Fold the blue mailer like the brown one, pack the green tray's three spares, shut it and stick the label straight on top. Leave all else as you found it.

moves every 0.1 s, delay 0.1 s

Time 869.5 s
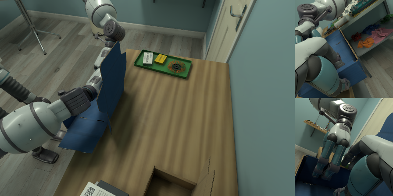C551 R451664401519585550540447575061t521517654i530599655m506599654e340637292 L442670416494597476525525594004t521455653i529430654m506431652e395599544

R501511500
R500511499 Lt500489496m500505498
R500511499
R499512499 Lt500489497
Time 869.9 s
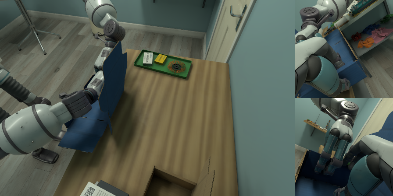C551 R451667401519584550540446574063t521517654i530603655m506599654e339639293 L442670416494597476525525594004t521455653i529430654m506431652e395599544

R499512499i500494500
Ri499491500
Ri499487500
Ri499485499
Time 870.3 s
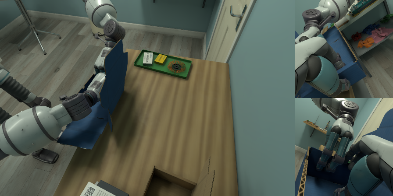C551 R451669400520583551540445574065t521518654i530608655m506599654e338640294 L442670416494597476525525594005t521456653i529430654m506431651e394599544

Rt501499499i500484499
R501504500i500482499 Lt500491497i500505498m500503499
R501490501t500499500i500482499 L500503500t500497499i500502499m500501499
R501473501495500502500i500481498 L500502500t500501500i500501500m500500499
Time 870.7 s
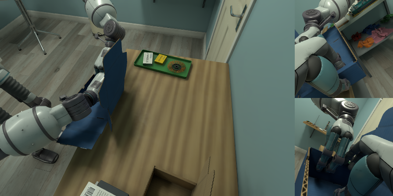C551 R451668400520583552540445573064t522517653i530604654m506599654e338639293 L442670416494597476525525594005t521455653i529429654m506430652e395599544

R498463489488500506500i500495499 Li500501500m500500499
R493464473480500510500i500507501 L501501501t500502500i500500499
R488473459477500512500i500510502e519445466 Li500499499m500499500
R485480452478500511500 L500498500t500503500i500497500m500498500
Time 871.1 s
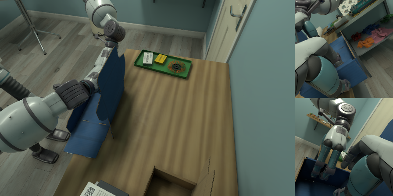C551 R449654393511593534544465582060t521516653i530594654m506599654e346621282 L442671416494597476525525594009t521458653i529428654m505429651e394599544

R481489446483501508500 L501485500t500508500i500492500m500492501
R477496444487500505500 L502470500501500500500t500511500i500489501m500487502
R474500442489500504500 L503462495502500499500t500511500i500488500m500486502e508481502
R475500442490500503500 L504464487504500497500t500511501i500488501m500487502e513480495
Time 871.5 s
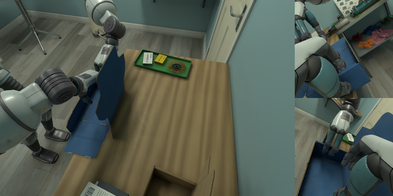C551 R440650369502599511548489587062t521516653i530599655m506599654e339609269 L442662416494597477525524594028t521467653i529419654m505418653e396595545

R477501442490500503500 L506477469508499493500t500510500i500489500m500488501e523484480
R480502441490499504500 L508493455511499489500t501511500i500489500m500488500e532489465
R487507440489498505500 L505514456510500490500m500493500e530498462
R496509439489498505500 L504529467508500492500
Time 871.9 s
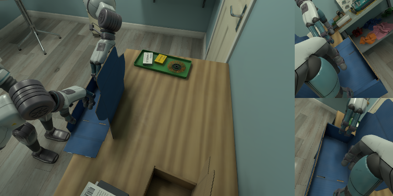C551 R430651344498600496547504588062t521516653i530599655m506599654e328600260 L445655403506599488526510596056t521479653i529404654m505402654e407590533

R506511440488497505500 L502541484
R512513442488496506500e507489499 L501546496
R514514442488496506500e512490501 L501541501500500501500
R515514441487496506500e513492502 L501529500501500504500
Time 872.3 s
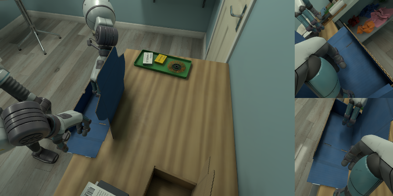C551 R432656317491597480542522588062t521516653i530599655m506599654e329595258 L447672397510599494526503597060t522482653i530402654m505401654e409597526

R515516441487496506500e515495504 L500517499502500507500
R514515445489496505500 L502510500503500510500
R509511465493498503500 L502512500502500513500
L502513500502500513500
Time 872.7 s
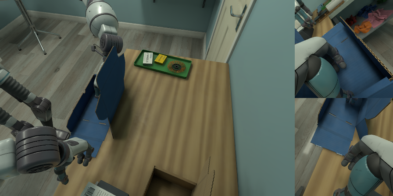C551 R437661293485592464536539585062t521516653i530599655m506599654e333594260 L447676397499600498525502597061t521483653i529402654m505401654e411599520

R503501500 L501512501501500509500
Lt501498501
Lm501500501
hold
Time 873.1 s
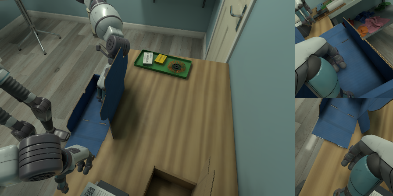C551 R437661292485592463535540584062t521516653i530599655m506599654e334594260 L447676396490600501525502597061t521483653i529402654m505401654e412599518

Lt501498500m501501501
Lt501497500
hold
R503500500 Lt501497500
Lm501501501
Lt502496500
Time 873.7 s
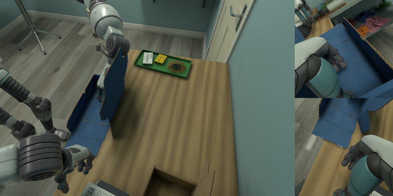C551 R437661292485592463535540584062t521516653i530599655m506599654e334594260 L447676396491600500525502597061t521483653i529402654m506401654e412599518

hold
Lm500501501
Rt506503501i500505500m500501501
Rt537522498i501519499m499513502 Lm500501502
Rt562549483i504551486m499540502 Lt501495501
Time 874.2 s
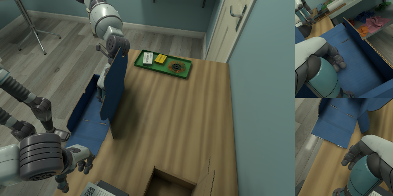C551 R437661292485592463535540584062t534522655i530606655m506603655e334594260 L447676396491600500525502597061t521483653i529402654m506401654e412600518

Rt559573461i506561474m500573483
Rt523582446i506546475m501571470
Rt488565454i504528478
Rt481536474m501515487
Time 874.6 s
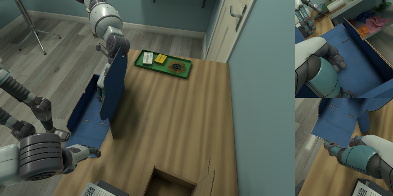C551 R437661292485592463535540584043t588614601i537670627m506684631e334594260 L447676396491600500525503597061t521483654i529402654m506402655e412600518

Rt491512490i501507492m500506494 Lt502495499m500501500
Rt493505498m500503497
R515504500499498500500t495502501 Lt502494499
R538508501499496500500t495501501
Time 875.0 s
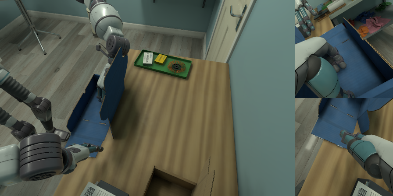C551 R439661292485591462535540585035t574627592i538677619m506689626e336594261 L447676396491600500525503597061t521483653i529402654m506402655e412600518

R553510507500495501500t500500501
R555510514500495501500t497501500
R543508524499495500500t494503500i500501500e541502528 Lt502493500
R526506535499497499500t497501499e527502520
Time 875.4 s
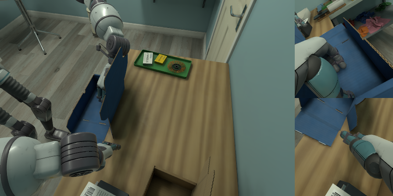C551 R459666298487591462528541587035t572628592i538677619m506689626e356597274 L447676396490600500525503597061t522483653i529402654m506401654e412600518

R504504534t501500499
R483503522t502499500
R468502509500501500500t501500500
R463502505501502500500 Lt501493500
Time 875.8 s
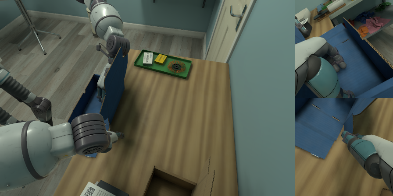C551 R455666308488591460528541587035t573628592i537678619m506689626e353599272 L447676397491600500525503597061t521483653i529402654m506401655e412600518

R460502508501503500500i500500499
R456503514501505501500e466499480 Lm500502500
R457504522501507501500i501500500e470499484
R463504529501509501500 Lt502492500
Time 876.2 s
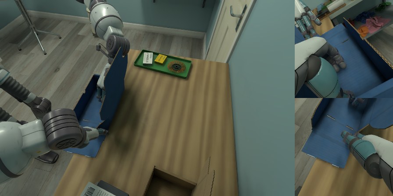C551 R437667314486591462535541585035t573628592i537678619m506689626e339599264 L447676397491600500525503597061t521483653i529402654m506401654e412600518

R473505535500510501500
R485506540500510501500 Lm500503501
R495506541501511501500i501500500
R501507539501511501500
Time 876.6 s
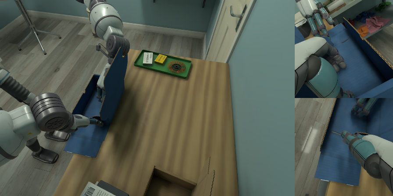C551 R428668330479591465547541578034t573628592i538677620m506689627e338603265 L447676396491600500525502597061t521483653i529402654m506401654e412599518

R506506532501510500500
R510505524500509500500i499500500m500502498
R510503514500506500500 Lt502491500
R507502506m500502498
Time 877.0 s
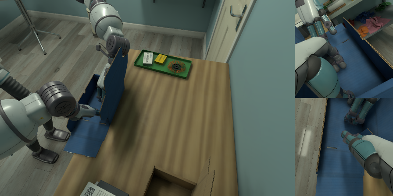C551 R430670341475591468557541571034t573628592i537677620m507689627e343607270 L447676396491600500525503597061t521483653i529402654m506401655e412600518

Rm500502498 Lm500503500
Rm499502498
Lm500504500
Rm498502497
hold
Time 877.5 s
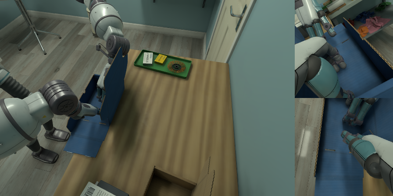C551 R431670341475591468557541571035t573628592i537677620m508690626e344607271 L447676396491600500525502597061t521483653i529402654m506401655e412599518

Rm497502497
R498500496500500500500
R492498489500498500500e490492490
R489495478500495500500
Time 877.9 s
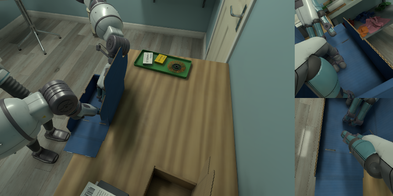C551 R430670340475591468556541572035t573628592i537677620m506691624e342605269 L447676397491600500525502597061t521483653i529402654m506401655e412599518

R491493466501491500500m499500500
R494491457501490500500
R494489452500490501500m501499502
R489493452500492501500 Lt503491499m500505500
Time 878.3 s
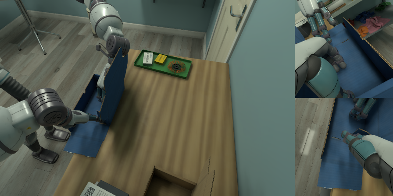C551 R426666325480592465547540579036t573628592i537677620m505691624e333599262 L447676397491600500525502597061t521483653i529402654m506401655e412599518

R481501454500494501500
R469507464500496501500m501499501
R458507479500498500500e459483482
R451505493499498500500
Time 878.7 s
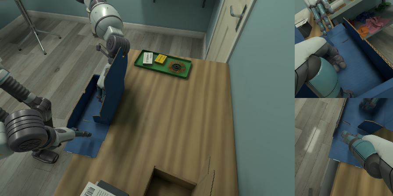C551 R415666308483592464540540583035t573628592i537677620m506690626e317593254 L447676396491600500525503597058t522481653i529402654m506402654e412600518

R448503502
R451503510500499501500 Lt501494500
R457502517501499501500
R472502526501499501500 Lt501495500
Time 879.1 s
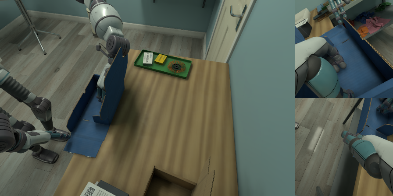C551 R394666310484591462538541583035t573628592i537677620m506690626e302587249 L447676396491600500525503597058t522480653i529402654m506402654e412600518

R491501535 Lm500503500
R504501532
R506501516 Lt502496500m501503500
hold
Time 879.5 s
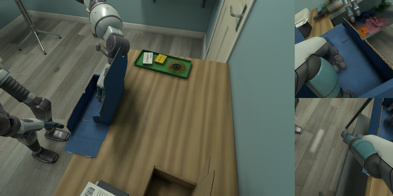C551 R390666322484591463537541583035t573628592i537677620m507690626e306591251 L447676396490600500525503597058t522480653i529402654m506402654e412600518

R501501499 Lm500503500
Lt501497500
hold
R505501499 Lt501498500
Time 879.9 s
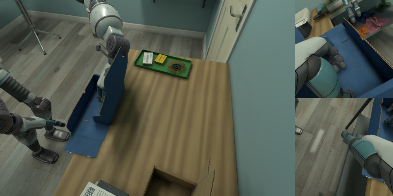C551 R390667322484591463537540584035t573628592i537677620m507690626e306591251 L447676396491600500525502597058t522480653i529402654m506402654e412600518

R522501495e516503504 Lt501498501m500502501
R542501492e529508508 L499512502500500502500
R553500495 Lt501499501
R552501501 L499513502m501501500
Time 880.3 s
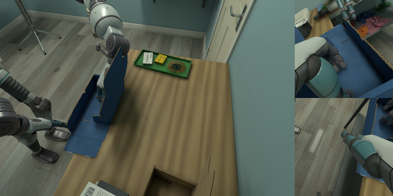C551 R401667320484592463537540584035t573628592i537677620m508690626e316594254 L447676396491600500525502597058t522480653i529402654m506403654e412599518

R541501513m498500500
R529500525 Lt501500500
R517500535m498501499 L498513503500500502500t500501500m500500501
R511501540
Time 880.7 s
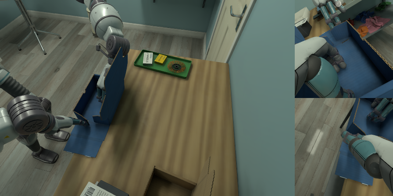C551 R416667327483591463537540584034t573628592i537677620m507689627e330601261 L447676396491600501525502597058t522481653i529402654m506403654e412599518

R504501539m499501498e521508513
R498501533 Lm500499501
R493500522i502502498m501500500 Lt500501500
R491502513500499500500i502502498
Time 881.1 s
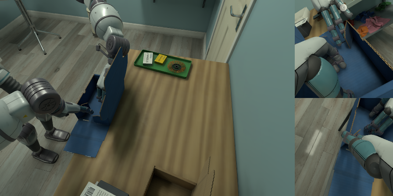C551 R417666342484591463537541583034t573628592i536676620m506690625e336603265 L447676396490600500525502597058t521481653i529402654m506403654e412599518

R495501505i502501498 Lt500502500m500499501
R498501502
Ri503501498 L500512502t501502501m500498502
hold
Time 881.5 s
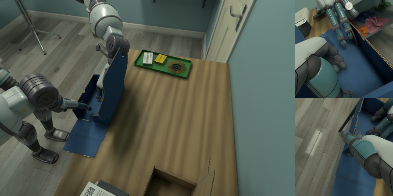C551 R415666344484591463538541583035t573628592i536677619m507690626e336604265 L447676396490600501525502597058t521481653i529402654m506403654e412599518

Ri504501499 Lm500497502
hold
Lt501503500m499496502
R502501499i504501499
R506501487
R509501474i504501499 Lm499495502
R505500464500501500500
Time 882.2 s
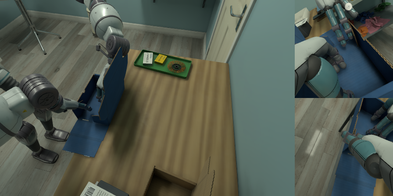C551 R416666341484591462537541583035t573628592i539678618m507690626e334603264 L447676396490600500525502597058t521481653i529402654m506403654e412600518

R497500460500504500500 Lm499495502
R488498459500508501500i499499501 Lt501504501
R481496460501512500500i497499501 Lm499494502
R474501465506513496500
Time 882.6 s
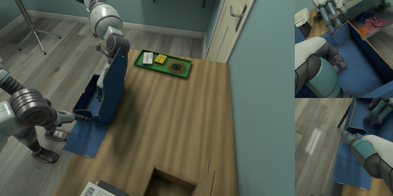C551 R413665324481591464544541580035t573628592i540678619m507690626e321597257 L447676396490600500525502597058t521481653i529402654m506403654e412599518

R466508470511512493500
R463513475513511491500e430468479 Lt501505500m499493502
R462516480512512491500
R462521487511513491500 Lt501505500
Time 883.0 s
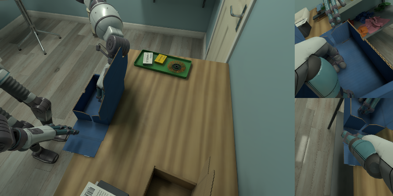C551 R398668313486597481562524575035t573628592i538678619m507690626e294585248 L447676396490600500525502597058t521481653i529402654m506403654e412600518

R462525492510514491500 Lm499492502
R462528494510514491500
R464527495509513491500 Lm499492502
R477518498506509495500 Lt502506500m499492502
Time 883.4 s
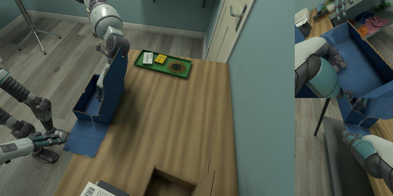C551 R382678310497600497578504563035t573628592i538678619m507690626e275571246 L447676396490600500525502597058t521481653i529402654m506403654e412600518

Lt502506501m499491502
R502502501500500500500
Lt502506501
hold
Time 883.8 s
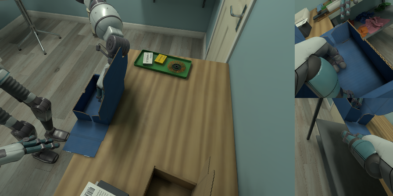C551 R378681310501600500581500559035t573628592i538678619m507690626e273570246 L447676396490600500525502597059t521481653i529402654m505402654e412600518

hold
Lt502507500
R501501500
Lt502508501m500491503
hold
R501501499
hold
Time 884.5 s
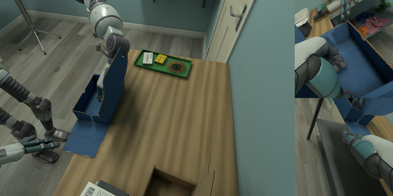C551 R378681310500600500581500559035t573628592i538678619m507690626e273570246 L447676396490600500525502597059t522481654i529402654m506402655e412600518

hold
R500518503500502500500 Lt501509500
R499534505500504500500
R499541506500504500500
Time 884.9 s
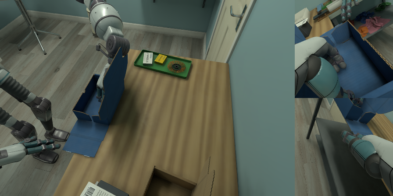C551 R377688311500600500582500557035t573628592i538678619m507690626e274574247 L447676396490600500525503597061t522483653i529402654m506402655e412600518

R503536505500504500500
R514523505 Lt501505500
R525509504
R531501503 Lt501504500m500490502
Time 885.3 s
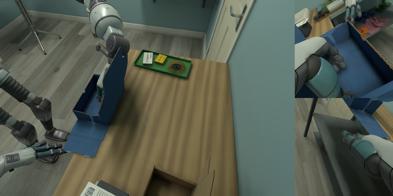C551 R382698313500600500584500554035t573628592i538678619m507690626e279584248 L447676396490600500525503597062t522485653i529402654m506402655e412600518

R530497502
R520483496500497500500 Lt500503500
R510468490500494500500
R510457488500488500500 Lt500502500m499495501
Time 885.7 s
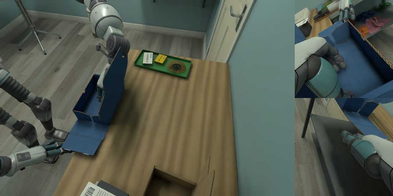C551 R391691312500600500582500557035t573628592i538678619m507690626e282584248 L447676396490600500525503597062t522484653i529402654m506401654e412600518

R515454491500483500500 Lt500496500i500503500m499500500
R522454497500481500500m499500499 Lt500492500i500505500m500503500
R527457503500480501500e522502500 Lt501489500i500506500m500504500
R532462510500479501500e532511502 Lt500490500i500503500
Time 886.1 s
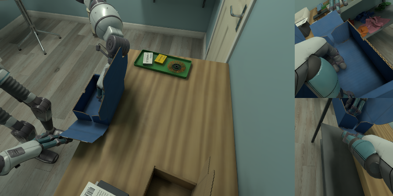C551 R398672310501600499564500577034t573628592i538677620m506689626e287580247 L447676396490600501525502597059t522484653i529407654m506401654e412599518

R534468515500479501500e539517505 Lt500492500i501500500m500503500
R535476521501479501500 Lt500495500i500498500
R536481524501480501500m501499502 Lt500497500i500497500m500500501
R536488526500481501500 Lt500499500i500497500
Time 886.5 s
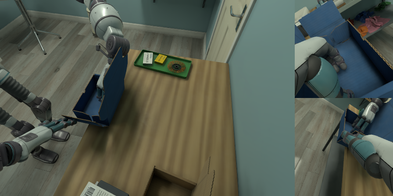C551 R412660318501600500537500593034t573628592i538677619m506688627e304589250 L447676396490600501525501597056t521480653i530406654m506403653e412599517

R534493526499483500500m500501500
R523497517500489500500m499502498 Li500498500
R510500507m499503497 Lt500499500m500499501
Lt500501500
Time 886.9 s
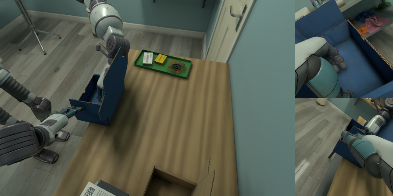C551 R421658325500600500521500598035t573628592i538678619m506689627e318595255 L447676396490600501525502597057t522480653i530403654m506403654e412599517

Rm500503497
Rt500499500i500499501m500500499
Rt510493503i499494507m500495505
Rt527465522i496484517m500487512
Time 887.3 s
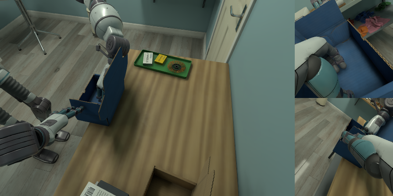C551 R421658325501600500522499598034t574626593i537676621m506686630e318595255 L447676396490600501525502597058t521481653i530403654m506403653e412599517

Rt520429544i494466527m500470519
Rt481400556i494466524m500455518
Rt425392539m500458511
Rt435430517i498489505
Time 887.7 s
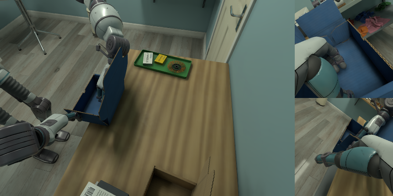C551 R421658325501600500522499598095t566523653i531639650m506638654e318595255 L447676396490600501525502597058t521481653i530403654m506403653e412599517

Rt462466500i499491504m499490501
Rt485488497m499495500
Rt493494498
Rt494496499
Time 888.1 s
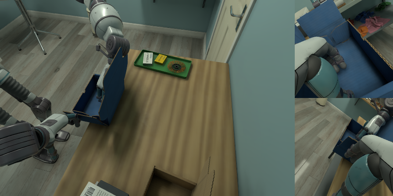C551 R421658325501600500522499598119t524488652i530631653m505627655e318595255 L447676396490600501525502597058t521481653i530403654m506403653e412599517

R501500501t498502501i500495502m500498500
R501495509503500500500t499507501i500491501m500495500
R501490517507500499500t499510501i500489501m500493500 Li500499500
R502490520509500498500t499510500i500490500m500491500e498502500
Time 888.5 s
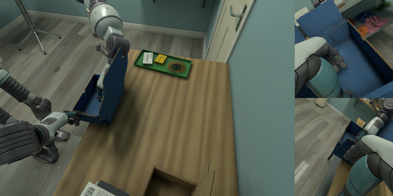C551 R421655329501600505522495597107t522494653i530620655m505622655e318595255 L447676396490600501525502597058t521481653i530403654m506403653e412599517

R504494518509500498500t500510500i500491500m500490500e499503500
R506497516509500498500t500510500i500490500m500490500
R506499516509500499500t500510500i500490500m500490500
R505499516508500499500t500511500i500490500m500490500
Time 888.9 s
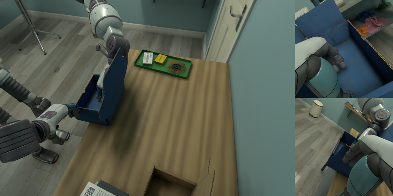C551 R422653337504598518521482596081t521506653i530608655m506608655e318598256 L447676396490600501525502597058t521481653i530402654m506403653e412600518

R505501516507500499500t500511500i500490500m500490500
R505502515507500498500t500510500i500489500m500490500
R505504515508500498500t500510500i500489500m500490500
R504506513508500498500t500509500i500495500m500495500
